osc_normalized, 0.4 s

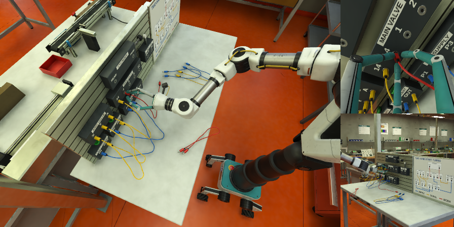R 819 -38 214, 99 -5 -14, -14 1 -99, 18, tips 0 -13 200, 15 8 200, -14 9 200. Base. Camera 484 371 899, 14 -47 -87, -95 -31 2

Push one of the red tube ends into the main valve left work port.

[0.019, -0.002, 0.003, 0.000, 0.000, 0.000, 0.90, 0.000, 0.019, 0.000, -0.037, -0.023, 0.000, 0.037, -0.024, 0.002, 0.000, 0.000, 0.000]
